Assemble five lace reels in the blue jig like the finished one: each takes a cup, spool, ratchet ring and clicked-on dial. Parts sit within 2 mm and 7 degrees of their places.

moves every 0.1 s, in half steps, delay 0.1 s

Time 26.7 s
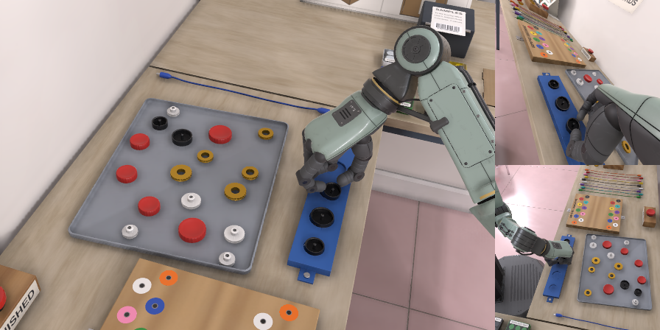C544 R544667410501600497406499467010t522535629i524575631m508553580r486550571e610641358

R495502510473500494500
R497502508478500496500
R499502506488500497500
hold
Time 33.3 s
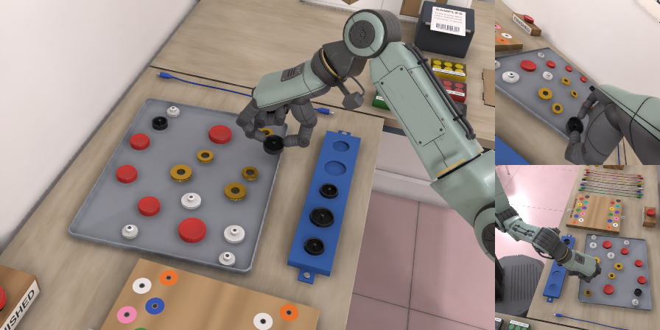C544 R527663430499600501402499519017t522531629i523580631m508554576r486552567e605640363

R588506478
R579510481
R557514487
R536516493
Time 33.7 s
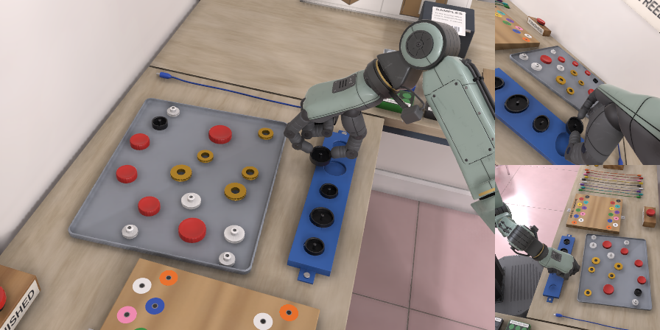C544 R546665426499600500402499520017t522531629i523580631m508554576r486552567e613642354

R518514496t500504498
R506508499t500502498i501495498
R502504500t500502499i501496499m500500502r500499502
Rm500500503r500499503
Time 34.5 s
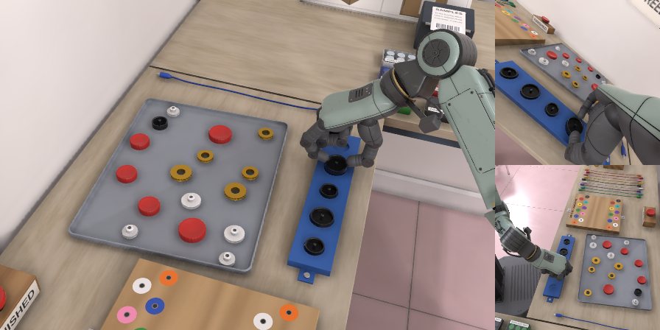C544 R549667425500600500402500519016t523531629i523580631m508553580r486550571e614642352

R498506502
R500508502
R500506500
R500506500
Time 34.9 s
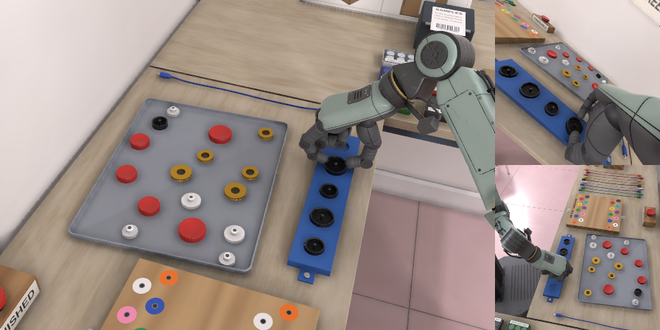C544 R549669425500600500402500519016t523531629i523580631m508553580r486550571e614642352

hold
R500502500
hold
hold
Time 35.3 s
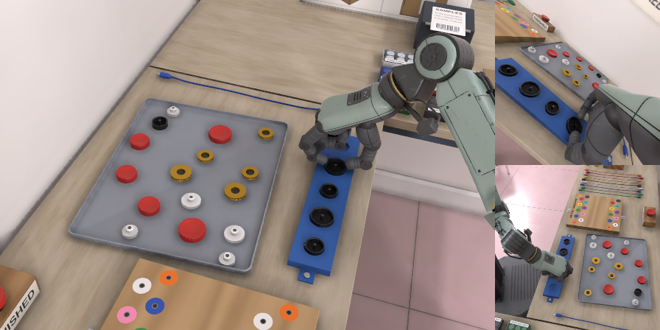C544 R549669426500600500402500519016t522531629i523580631m508553580r486550571e614642352

R500502498t499501499i500497498r500500501
Rt500501500i500499500
Rt500499500i500501500r500500499
R500498500r500500499
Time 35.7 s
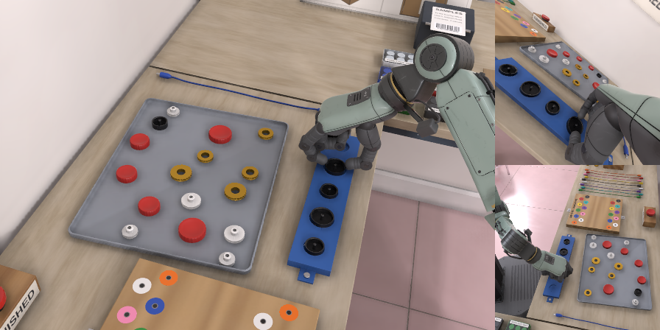C544 R549669425500600500402500519017t522530629i523580631m508553580r486550571e614642352

R500492500t500498500i500502500
R496486502t500497500i499504500m500500503r500499503
R484482505500498500500i499504500m500500506r500499506
R469484511500494500500m500500507r500499507
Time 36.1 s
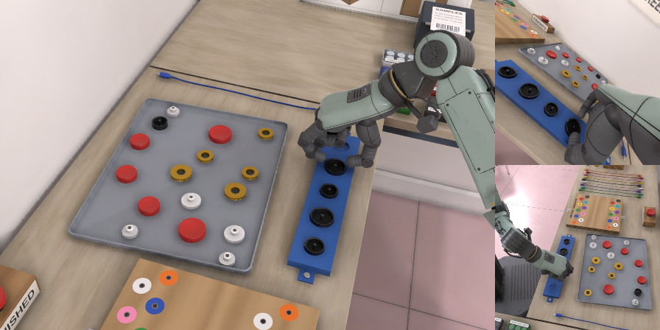C544 R548667426500600500402500519021t522527629i523584631m508552583r486549573e613642354

R443488519500492500500t500500499m500500505r500500506
R424492525500492500500i500501499m500500503
R410496528500492500500m500500502r500500502
R404498530500492500500
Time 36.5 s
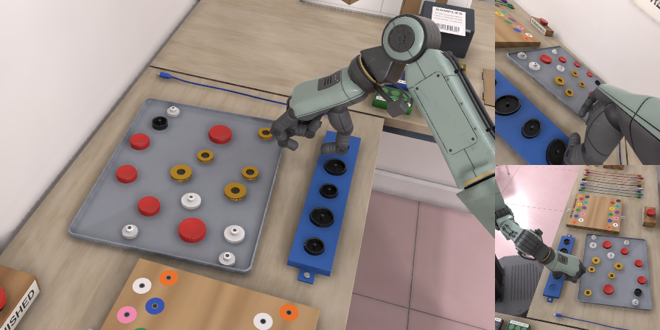C544 R532665431500600500401500512022t522527628i522585630m508552589r486549579e605640365

R402498530500492502500
R400498531500494502500
R402500532500494502500
R402500532502492502500
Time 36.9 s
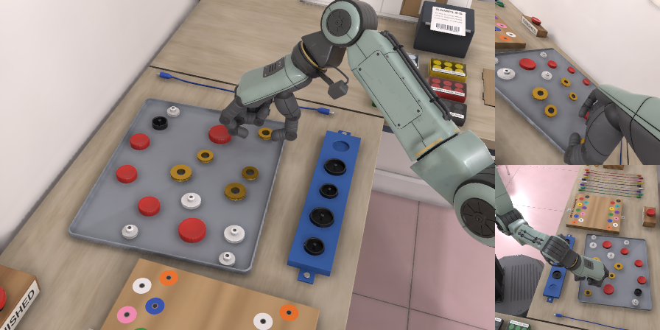C544 R510665438501600499400501507022t522527628i522586630m508552589r486549579e591634378

R402498530502492502500
R402498530502494502500
R404500532502494502500
R408500530500492502500
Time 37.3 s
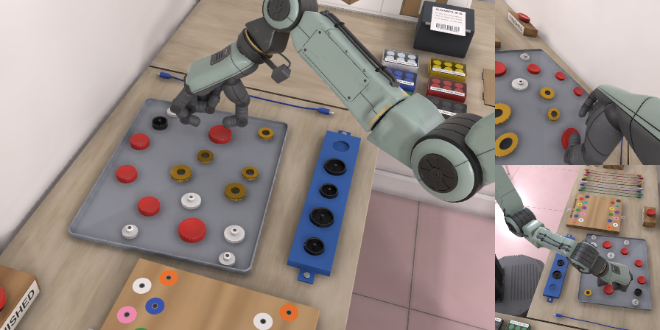C544 R488665445501600500400501501022t522527628i522586630m508552589r486549579e576623389

R416502527500492504500
R426506524502494504500
R441510519502494502500
R459514514502496502500
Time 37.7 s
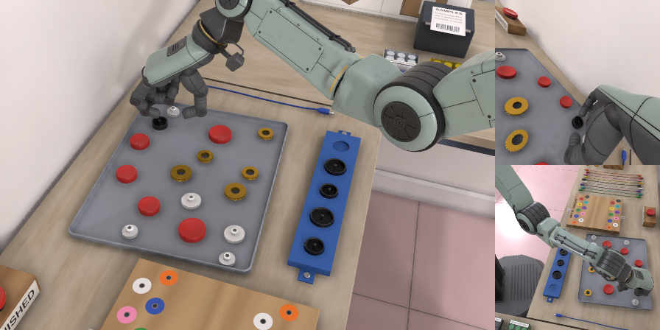C544 R472666450501600499400501495022t522527628i522586630m508552589r486549579e563610398

R479514508502498502500
R492510505
hold
R500502500500500502500
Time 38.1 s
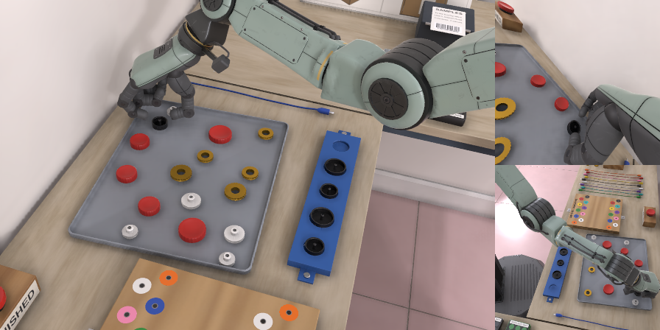C544 R468668451501600500400501494022t522527628i522586630m508552589r486549579e561606399

hold
hold
hold
R500506500t500504500i500497500
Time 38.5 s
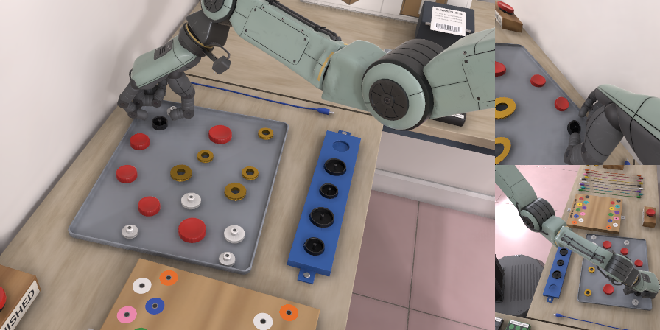C544 R468669451500600500400500494022t522527628i522586630m508552589r486549579e561607399

R500514500t500505500i500495500
R500512500
R500506500i500495500
Ri500495500
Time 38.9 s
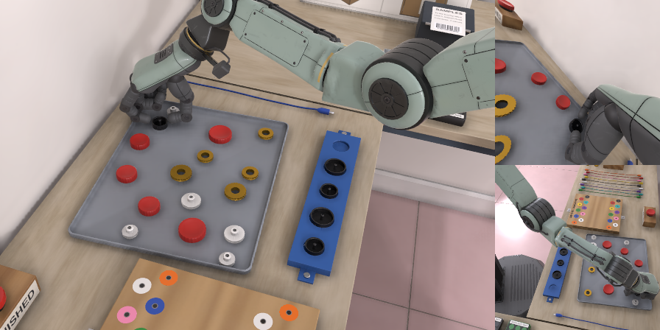C544 R468671451500600500400500494015t522532628i523581630m508552589r486549579e561606400

R500500500t500501500
Rt500502500i500495500
Rt500503500i500495500
R500500500t500499500i500499500
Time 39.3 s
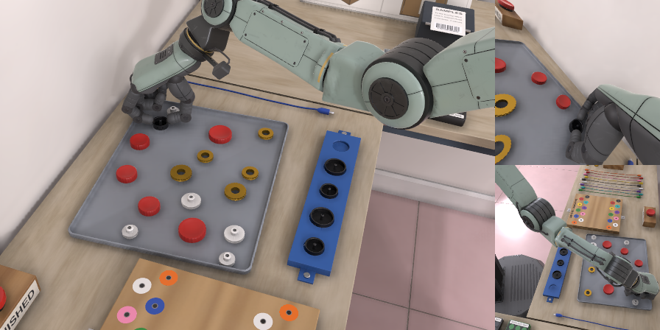C544 R468671451500600500400500494012t522533629i523576631m508552589r486549579e561606400

Rt500502499i500498499m500500499r500500499
R500500500t501503498i501497498m500500497r500500497
R500494500m500500496r500500496
R502484500t501504498i501495498m500500496
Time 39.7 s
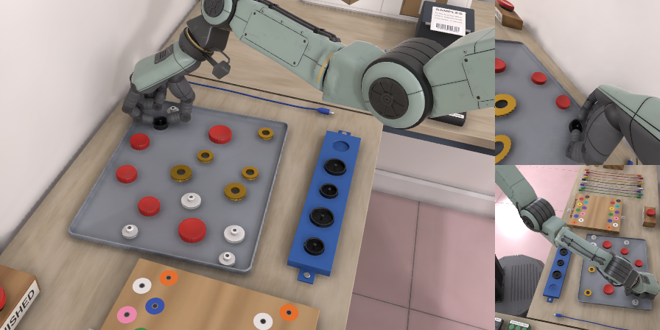C544 R468671451500600500400500494011t523534629i524577631m508552587r486549577e561606400

R506476499t500504499i501494498m500500496r500500497
R516472497t500505498m500500496r500500497
R534474495i501493497m500500496r500500497
R558482493m500500496r500501497
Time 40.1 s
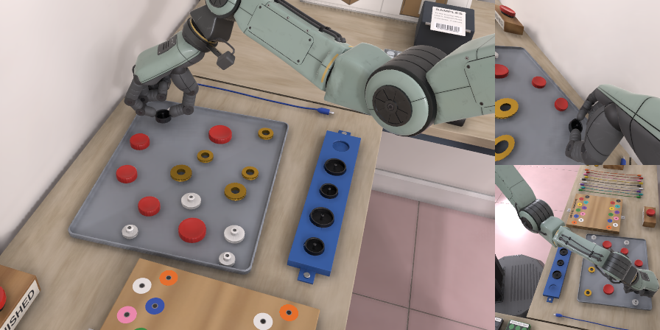C544 R472665451500600500400500494011t523534629i524576631m508552582r486549573e564611398

R579490489m500500496r500501497
R595496488
R603500487t499506498m500501497r500501497
R603502485
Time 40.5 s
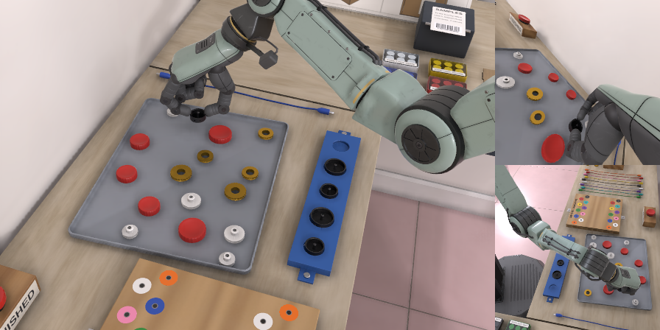C544 R492663448499600501400499494011t523534629i523576631m508553578r486550570e578623391

R603502485
R605502487m500501499r500502499
R605502487
R603500487
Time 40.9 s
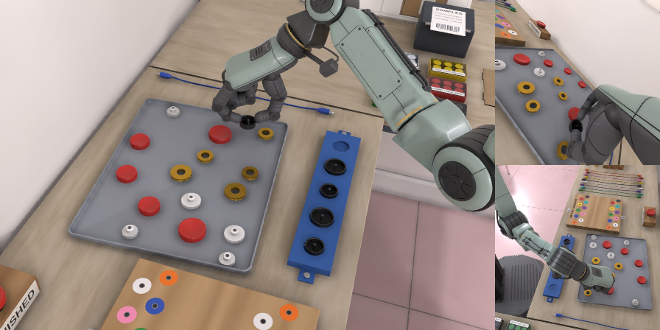C544 R515663445499600501400499494012t522534629i523576631m508554576r486552568e592632384

R603502487
R603502485
R603502487
R595506488
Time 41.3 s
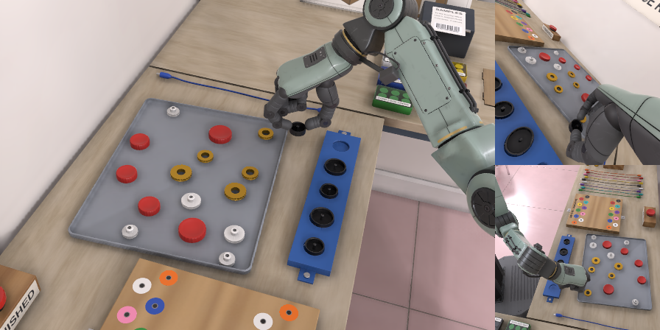C544 R538663442499600501400499494012t522534629i523576631m508554576r486552568e603637376

R583510489
R562514493
R540516497
R520514498t501505498
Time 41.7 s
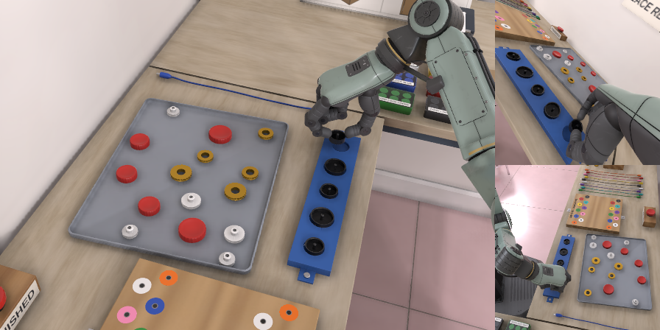C544 R552666440499600500400499494012t522534629i523576631m508554576r486552568e609639371

R506510499t501503498i501496498r500499500
Rt500502498m500499502r500499501
Rm500499503r500498502
Rm500499504r500499503
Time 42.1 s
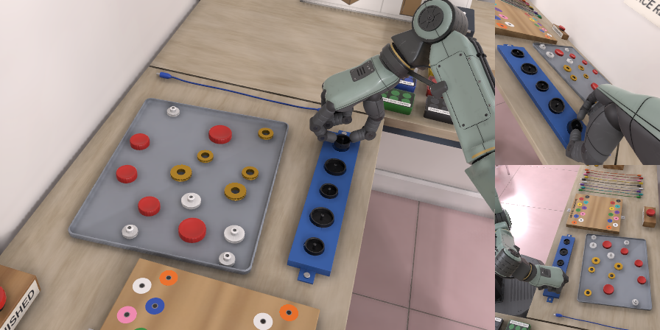C544 R553667440500600500400500494012t522534629i524577631m508553577r486551569e609639370

hold
hold
R500502498
R500506498
R500508498
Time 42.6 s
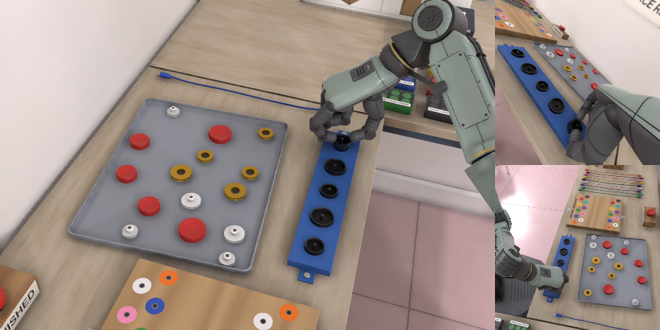C544 R553668440500600500400500494011t522534629i524577631m508553580r486550571e609639370

R500506500
R500506500
R500504500
R500502500
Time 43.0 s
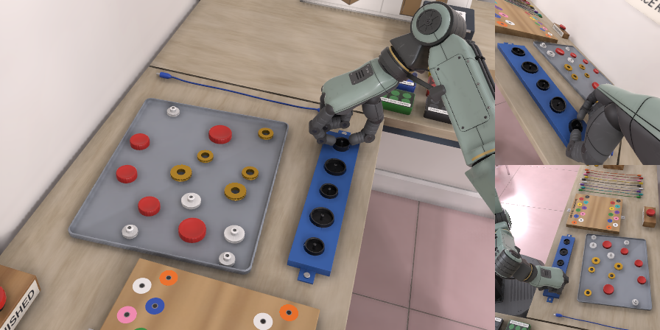C544 R553669440500600500400500494011t522534629i524577631m508553580r486550571e609639370

hold
hold
R500502500t500501499i500497499m500500501r500500501
Ri500499500m500500501r500500501
Rt500499500i500501500m500500499r500500499
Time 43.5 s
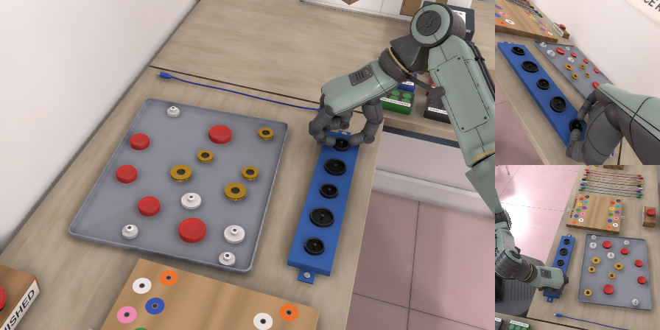C544 R553670440500600500400500494011t522534629i524577631m508553580r486550571e609639370

R500498500m500500499r500500499
R500492498t500498500i500501500
R498484496t500497500i499504500m500500503r500499503
R491482487500498500500t500498500m500499506r500499506
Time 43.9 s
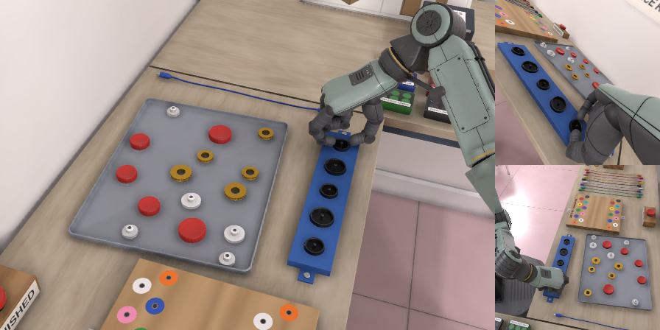C544 R553668439500600500400500494013t522533629i524578631m508553580r486550571e609639370

R480484474m500500507r500499506
R466488455500498500500m500500506r500499505
R453492440500496500500m500500504r500499504
R444496429
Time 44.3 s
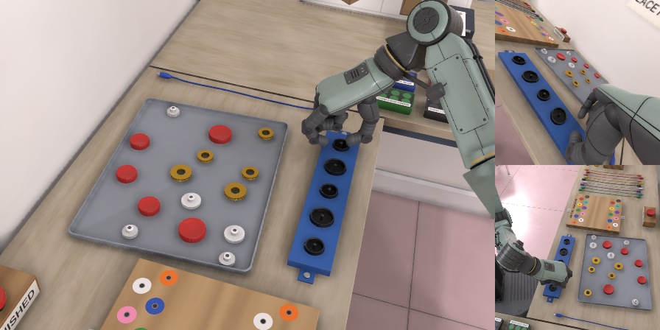C544 R547665432500600500400500492017t522531629i523581631m508553587r486549578e608640365

R441500421500498500500
R441500419m500500501
R439500421498496502500
R439500421498496502500
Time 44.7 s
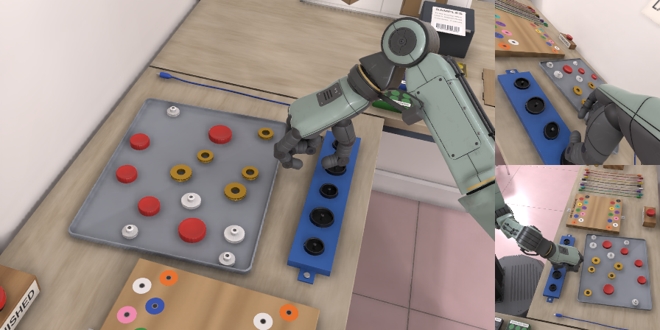C544 R534665414501600500400501490016t522531629i523581631m508552589r486548580e609641357

R439500421
R439500419500498502500
R439500421500496502500
R439500421498496502500
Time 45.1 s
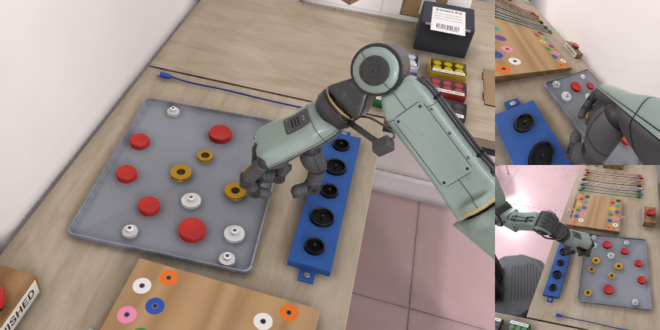C544 R520665397501600501401501488016t522531629i523581631m508552590r486548580e608642353

R439500421
R444504429498498502500
R450508436
R464512453500498502500
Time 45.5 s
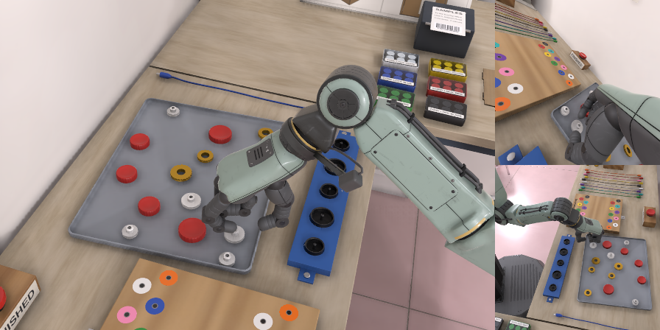C544 R507666380501600500401501486016t522531629i523581631m508552590r486548580e606641352

R478516472500496502500
R489514487
R496508496498500500500
R500504500
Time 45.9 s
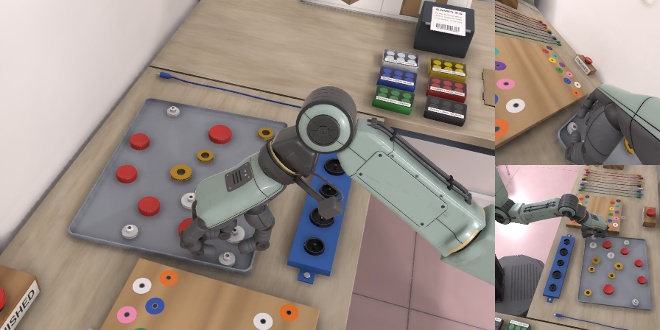C544 R503668374500600500401500484016t522531629i523581631m508552590r486548580e605641351

hold
hold
hold
R500506500t500504500i501496500
R500510500t500505500i501494500
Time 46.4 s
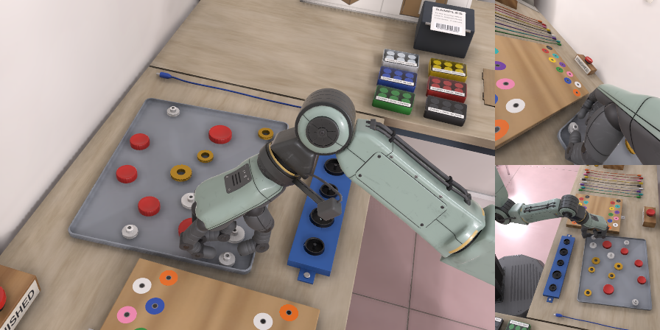C544 R503669374500600500401500484016t522531629i523581631m508552590r486548580e605641351

R500510500
R500506500i500494500
Ri500494500
Rt500501500i501494500
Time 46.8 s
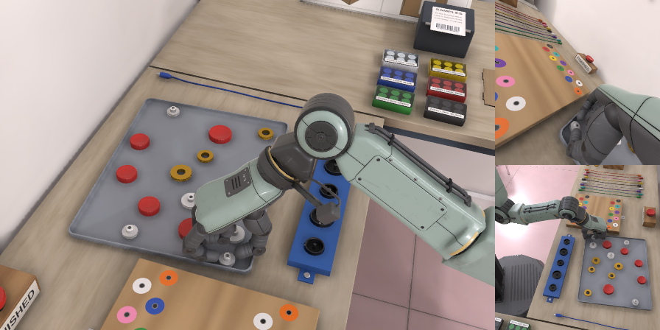C544 R503671374500600500401500484008t522536629i524574631m508552590r486548580e606641351

Rt500503500i501494500
Rt500504500i501494500
Rt500504500i501494500
Rt500504500i501495500
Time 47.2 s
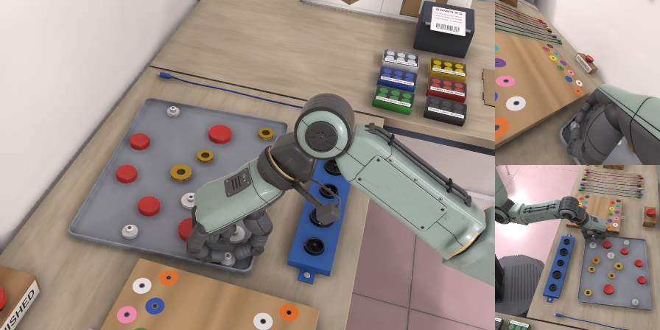C544 R503671374500600500401500484001t522539629i525567631m508552590r486548580e606641351

Rt500504500i500497499
Rt500501499i500498498
Rt501503497i501496497m500500497r500500498
Rt501505496i501494496m500499496r500500496
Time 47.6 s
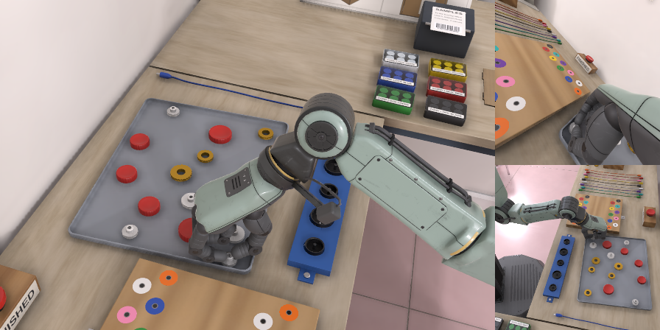C544 R503671374500600500401500484000t522540629i525565631m508552590r486548580e606641351

R500498500t501506497
R500494500t501507497i501494497m500500496r500500496
R500484500m500500496r500500497
R502474502m500500496r500500497
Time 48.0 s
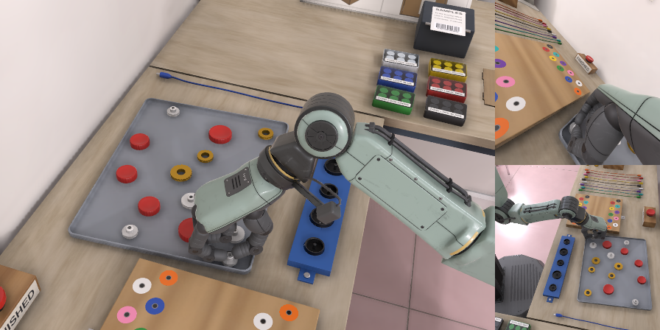C544 R503670374500600500401500484000t522540629i525564631m508552584r487548575e605641351

R514470503500494500500m500500496r500501497
R529474506500490500500
R549480508500488500500m500500496r500501497
R567488512500486500500
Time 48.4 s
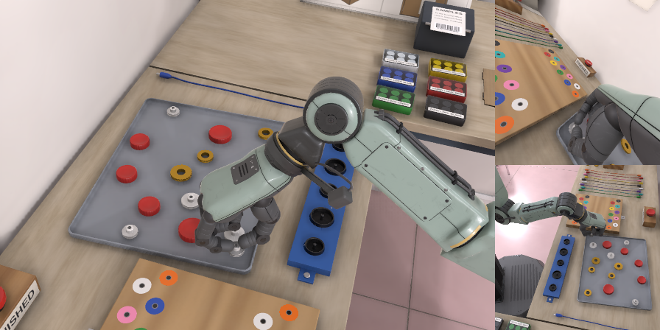C544 R507664375500600500402500480000t522540629i526564631m508552580r486549571e607642351

R578494515500484500500m500501497r500501497
R584500515500484498500
R580504515500486498500
R569506514500486498500m500501499r500502499
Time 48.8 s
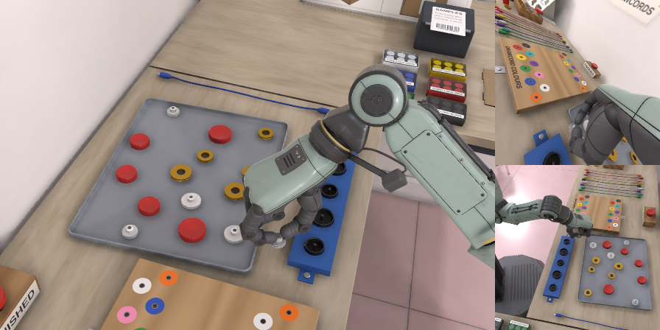C544 R525663378499600500405499468000t522540629i526564631m508553577r486550568e616642346

R551508510500486498500
R533510505500488498500
R516508505
R506506501
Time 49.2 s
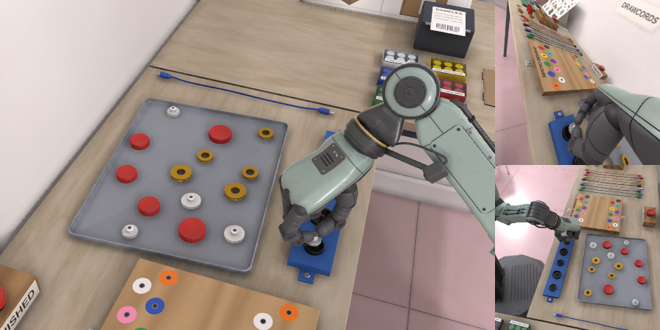C544 R535664380499600500408499460000t522540629i526564631m508554576r486552568e619642344

hold
hold
hold
R498502500
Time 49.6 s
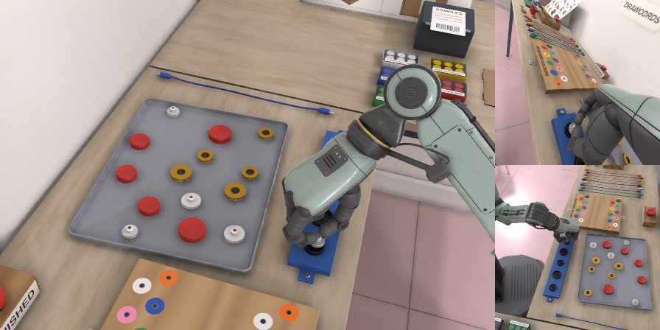C544 R535665380500600500408500460000t522540629i526564631m508554576r486552568e619642344

R496506498
R498510498
R500512500
R500510500
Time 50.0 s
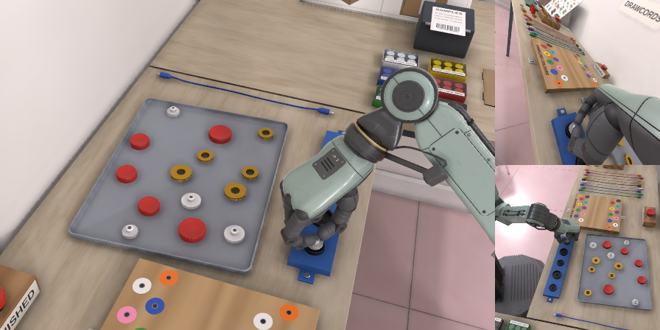C544 R535667380500600500408500460000t522540629i526564631m508554576r486552568e620642344

R500508500
R500508500
hold
R500502500
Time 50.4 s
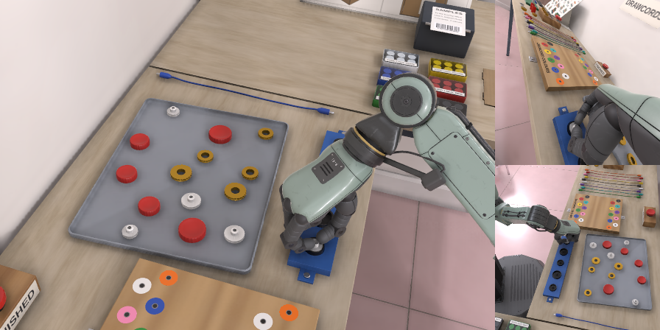C544 R535668380500600500408500460000t522540629i526564631m508554576r486552568e620642343

hold
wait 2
Rt500504499i500497499
R500502500t499500500i500499500
Rt500499500i500501500
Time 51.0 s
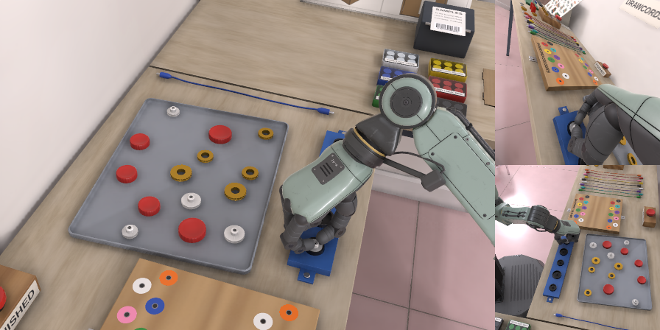C544 R535668380500600500408500460000t522540629i525564631m508554576r486552568e620642343

R500498500
R500492500t501498500i500502500
R496486500t500496500i499507500m500499506r500498505
R486484503t500496500i499509500m500500507r500499506
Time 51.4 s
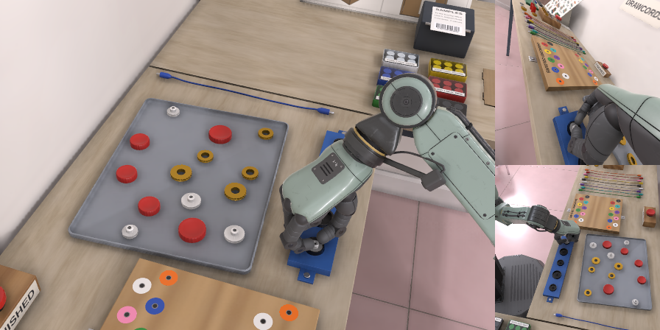C544 R535668380500600500408500460002t522539629i525566631m508554576r486552568e619642344

R474486506t500498500m500500507r500499506
R456490508i499504500m500500507r500499506
R439494511t500502500m500499506r500498505
R427496516t500502500m500499505r500498505
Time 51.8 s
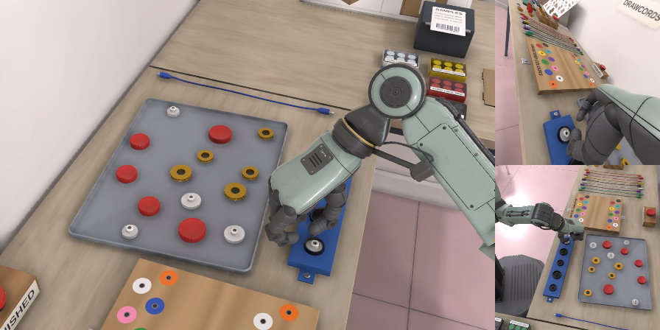C544 R527665381500600500408500460008t522536629i524574631m508553585r487550576e612642350

R421498517t500502500
R427504514
R437510513m500500501
R453514510
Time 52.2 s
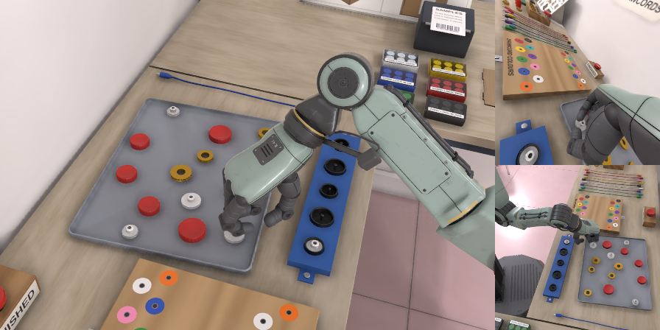C544 R511665385501600500409500460006t522538629i524575631m508552589r487548579e600640357

R472516506
R486514503
R496508500
R500504500
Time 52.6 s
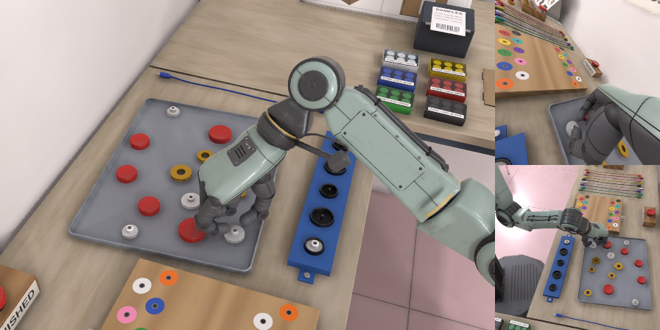C544 R505668386500600500409500460006t522538629i524575631m508552589r487548579e598640359

hold
hold
hold
R500506500t500503500i500496500
R500510500t500504500i501494500
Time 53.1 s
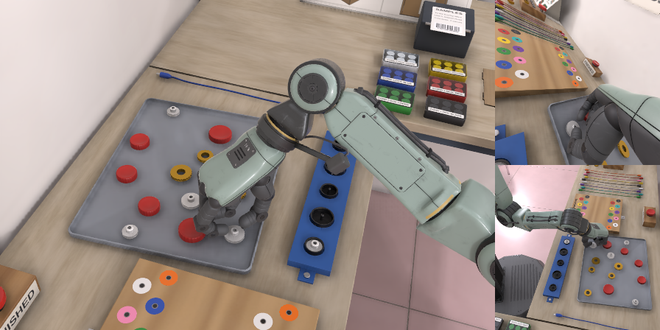C544 R505669386500600500408500460006t522538629i524575631m508552589r487548579e598640358

R500510500t500504500
R500506500t500503500i501494500
Rt500503500i501494500
Rt500503500i501494500
